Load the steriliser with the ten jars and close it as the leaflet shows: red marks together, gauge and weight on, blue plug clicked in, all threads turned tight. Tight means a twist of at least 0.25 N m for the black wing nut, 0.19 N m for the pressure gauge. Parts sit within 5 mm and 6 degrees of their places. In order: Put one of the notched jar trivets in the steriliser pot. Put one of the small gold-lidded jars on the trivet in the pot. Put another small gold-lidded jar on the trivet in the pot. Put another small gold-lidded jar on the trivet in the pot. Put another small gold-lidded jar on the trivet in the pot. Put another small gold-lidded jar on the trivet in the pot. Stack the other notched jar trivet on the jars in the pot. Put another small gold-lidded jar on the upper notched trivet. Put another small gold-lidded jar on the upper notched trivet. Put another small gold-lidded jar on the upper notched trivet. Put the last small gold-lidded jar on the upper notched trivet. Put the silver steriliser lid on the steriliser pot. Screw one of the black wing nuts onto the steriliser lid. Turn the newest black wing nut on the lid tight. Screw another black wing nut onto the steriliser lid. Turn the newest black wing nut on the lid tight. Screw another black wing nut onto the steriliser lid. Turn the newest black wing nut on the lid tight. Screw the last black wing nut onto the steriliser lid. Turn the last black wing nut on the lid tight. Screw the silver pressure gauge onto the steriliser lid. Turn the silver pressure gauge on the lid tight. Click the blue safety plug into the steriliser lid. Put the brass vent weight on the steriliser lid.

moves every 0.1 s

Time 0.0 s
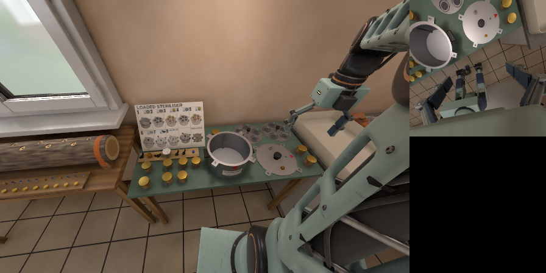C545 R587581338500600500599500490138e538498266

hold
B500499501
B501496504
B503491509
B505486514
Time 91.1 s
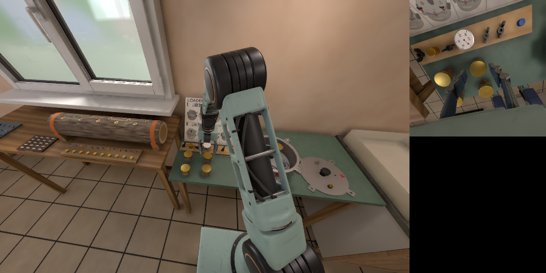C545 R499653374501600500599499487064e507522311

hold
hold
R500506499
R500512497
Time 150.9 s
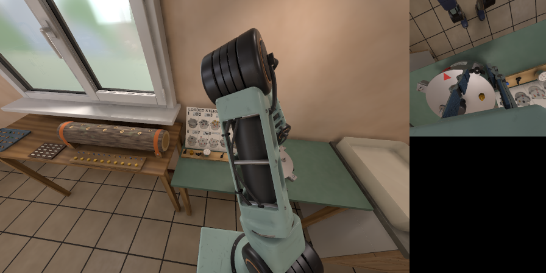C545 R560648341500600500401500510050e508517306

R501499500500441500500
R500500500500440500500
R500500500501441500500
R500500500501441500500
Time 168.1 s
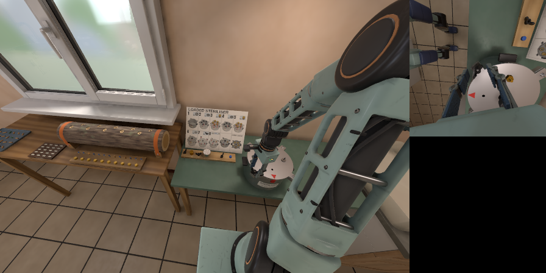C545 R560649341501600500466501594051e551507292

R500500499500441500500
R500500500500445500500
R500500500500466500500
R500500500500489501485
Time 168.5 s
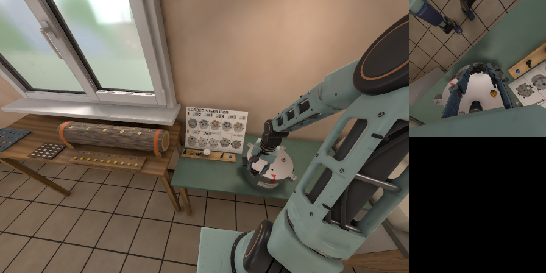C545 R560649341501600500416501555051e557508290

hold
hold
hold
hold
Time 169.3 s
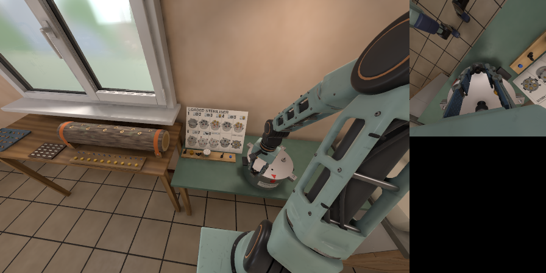C545 R560649341500600500433500574040e556508290

R500501500500557500500
R500501500500559500500e481498506
R500501500500559500500
R500501500500559500500
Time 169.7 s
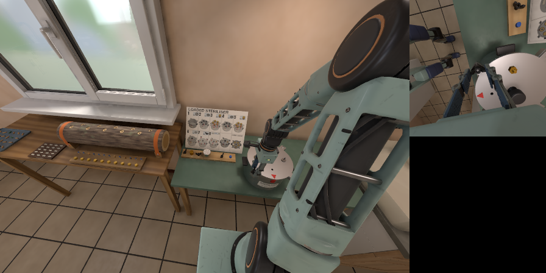C545 R560649341500600500516500599040e549507292

R500501500500559500500
R500501500500559500500
R500501500500559500500
R500501500500559500500
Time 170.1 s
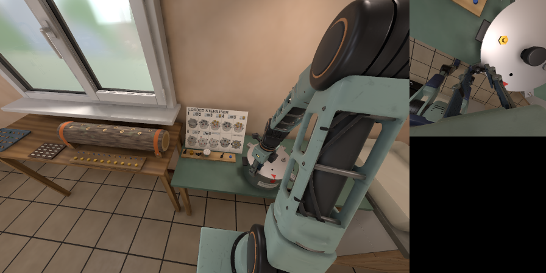C545 R560649341500600500587500549040e543507294

R500501500500559500500
R500501499500559500500
R500501499500559501500
R500501499500559501500
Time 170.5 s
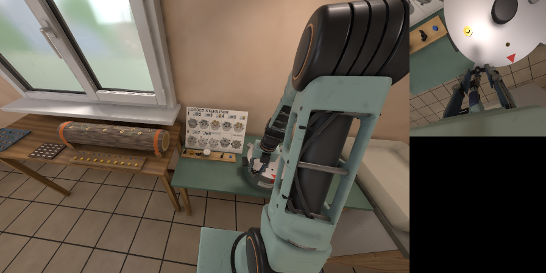C545 R560649341500600500593500462040e537507296

R500501499500558501500
R500501500500559501500
R500501500500559501500
R500501499500559501500e481505507
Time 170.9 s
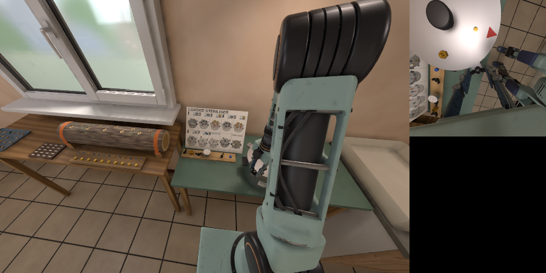C545 R560649341500600500528500404040e530509298

R499501499500558500500
R499501500500559500500
R499501500500559500500
R499501500500558500500
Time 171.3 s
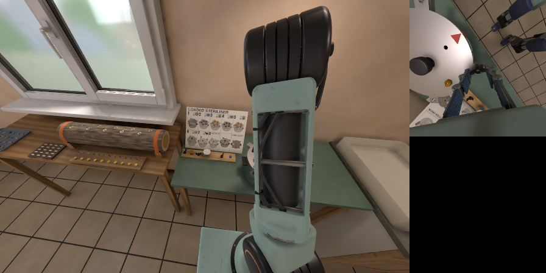C545 R560649341500600500442500418040e521511301

R499501500499559500500
R499501500499558500500
R499501500499559500500
R499501500499559500500
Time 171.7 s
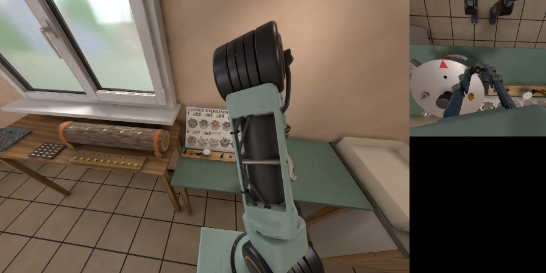C545 R560649341500600500400500494040e512515304

R499501500500559500500
R499501500500554500500
R500501500500534501500
R500501500500512501500
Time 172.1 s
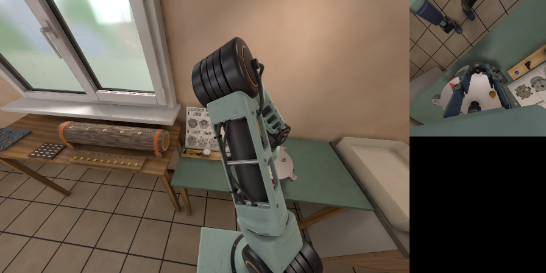C545 R560649342500600500416500555040e504520307

hold
hold
R499501500500500500510
hold
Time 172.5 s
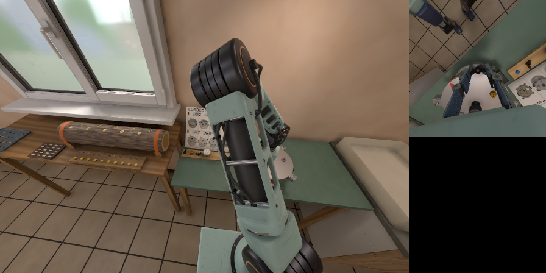C545 R560649342500600500417500555044e503520307

hold
hold
R501500500500495501500
R501500500500475501500
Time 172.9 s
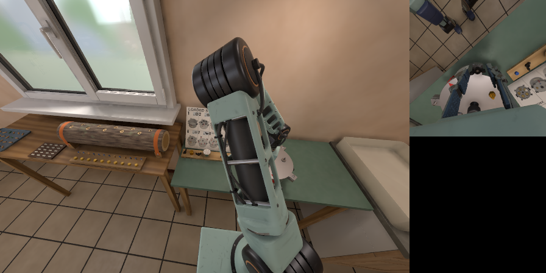C545 R560649341500600500413500549051e504520308

R500500500500453500500
R500499500500442499500
R500499500500441500500
R500500500500441500500
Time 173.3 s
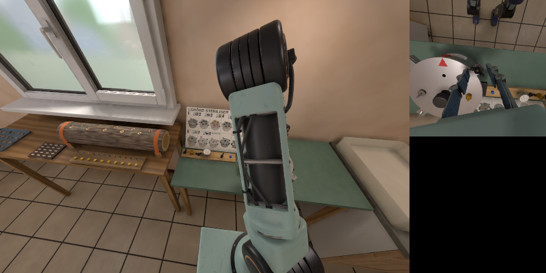C545 R560649341500600500406500465051e513515304

R501500500500442500500
R500500500500442500500e519492494
R500500500500441500500
R500500500500441501500
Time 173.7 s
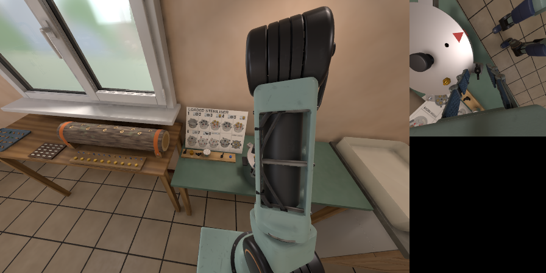C545 R560649341500600499469500405051e522511301

R500499500500442501500
R500499500501442500500
R500500500501441500500
R500500499500441500500
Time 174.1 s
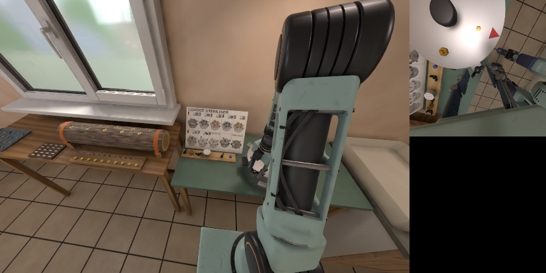C545 R560649341500600500554500416051e531509298

R501500500500446500500
R500500500500466500500
R500500500500488500480
hold
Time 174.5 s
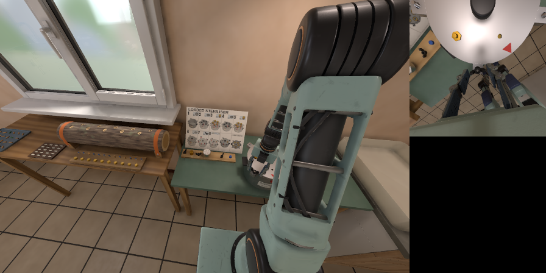C545 R560649341500600500584500446048e535508297

hold
hold
hold
hold
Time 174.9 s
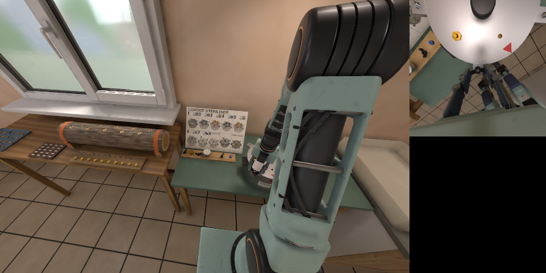C545 R560649341500600500584500446040e535508297

R500500500500504500500
R500500500499522500500
R500500500499540500500
R500500500500548500500e484503506
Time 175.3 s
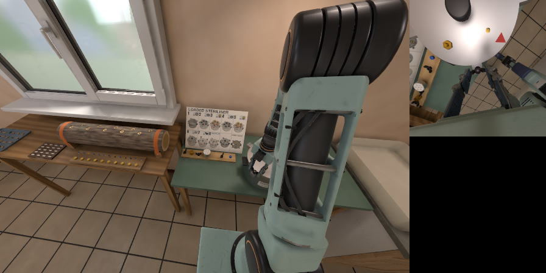C545 R560649341500600500555500417040e532508298

R500500500500550500500
R500500500500550500500
R500500500500550500500
R500500500500549500500
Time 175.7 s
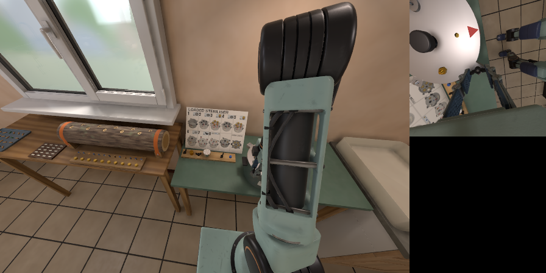C545 R560649341500600500483500401040e525510300

R500500500500549500500
R500500500500550500500
R500500500500547500500
R500500500500529500500
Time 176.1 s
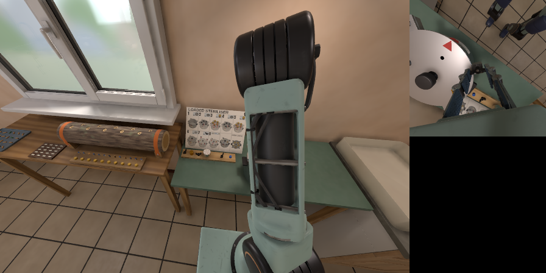C545 R560649341500600500425500434040e519512302

hold
R500500500500503500500
hold
R500500500500502500511
hold
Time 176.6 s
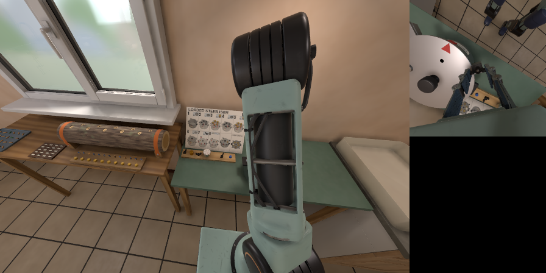C545 R560649341500600500422500437040e518513303

hold
hold
hold
hold
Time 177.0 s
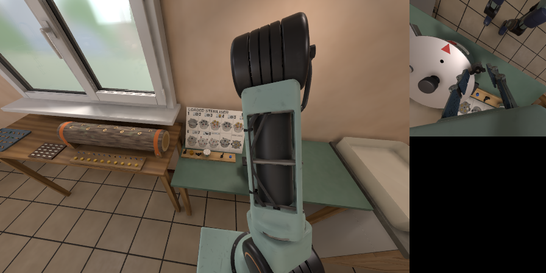C545 R560649342500600500421500438051e518513303

R500490499
R499480500500498500500
R495476506500487500500
R491480513499475500500
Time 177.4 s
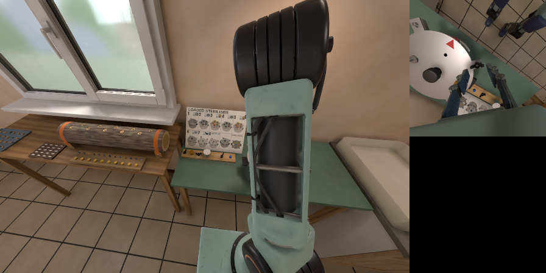C545 R559641343500600500431500428051e517509297

R488491519499466500500
R487502520500461500500
R486506520500460500500
R486506521500460500500
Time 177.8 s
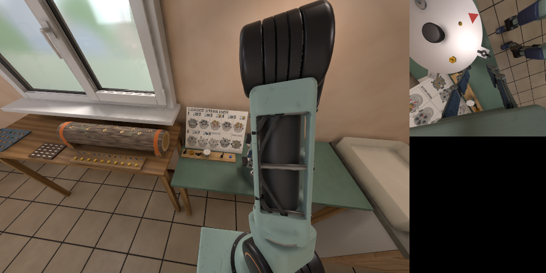C545 R553642352500600499482500402051e519510298

R486507521500459500500e502507511
R486507520500459501500e502507511
R485506520501460501500
R486506520501460500500
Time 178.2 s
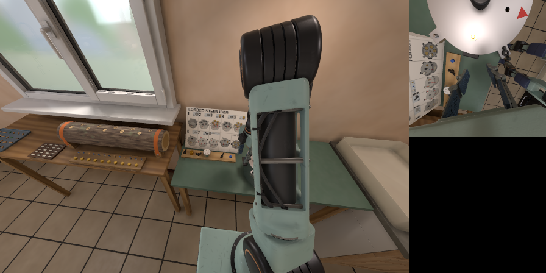C545 R546644361500600499544499410051e520513303

R486506520501460500500
R485506521500460500500
R486507521500460500500
R486507521500460501500
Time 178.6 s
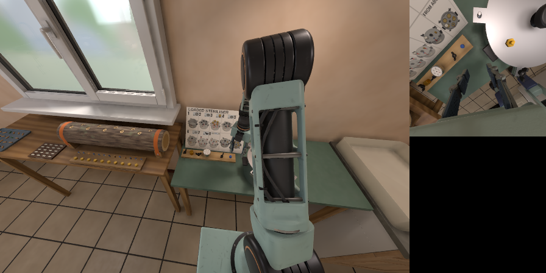C545 R540647370501600499588499452051e522516309

R486507520501460501500
R486506521501459500500
R485507521501459500500
R485509521500460500500
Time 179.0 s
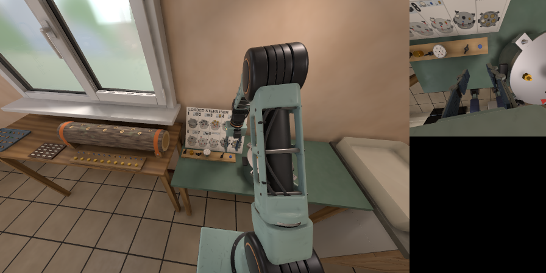C545 R533651379501600499599499512051e525521314

R486513520500460500500
R486516520501460501500
R486523520501460501500
R487530519501462500500
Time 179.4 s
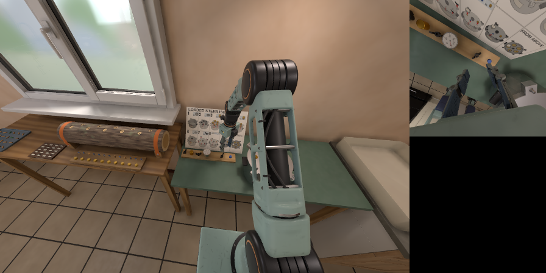C545 R527659388500600499574500567051e528529322

R490537515500472500500
R493539510500482500500
R497531504501491500500
R499520501
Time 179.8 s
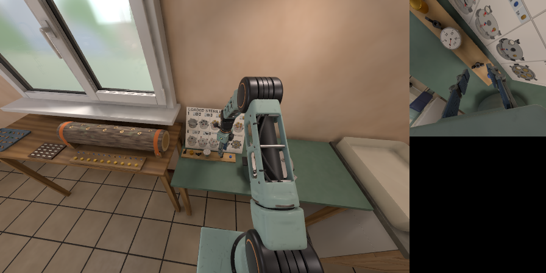C545 R525674391501600499556500583051e529540330

R500509500
hold
hold
hold
hold
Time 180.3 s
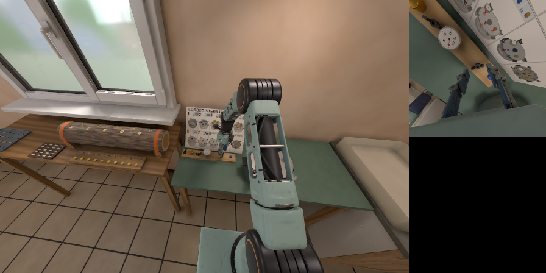C545 R525675392501600500556500583051e529542331

hold
hold
R500506500
R500512500
R500515500
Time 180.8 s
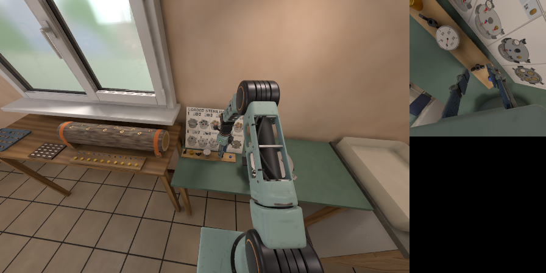C545 R525679391501600500556500583051e529543332

R500514500
R500513500
R500509500
R500505500
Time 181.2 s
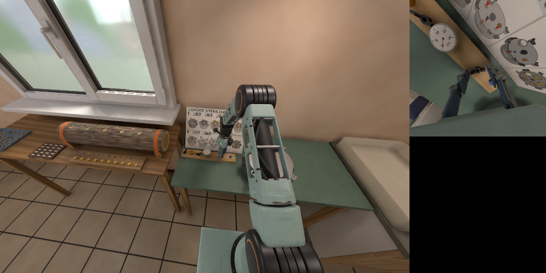C545 R525684391501600500556500583051e529547334

hold
hold
R500499500500500500479
hold
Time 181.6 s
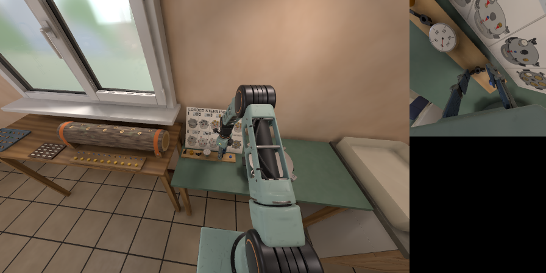C545 R525684392501600500556500583043e529547334

hold
hold
hold
hold
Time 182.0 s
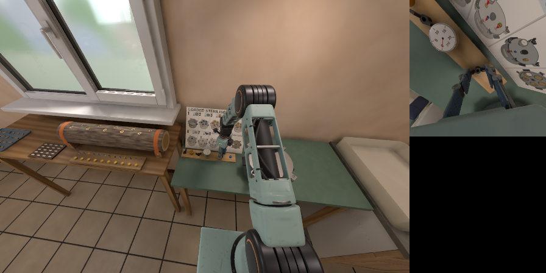C545 R525684392501600500556500583040e529547334

hold
hold
R500489500
R501476500e498483491
R503462500e499475486
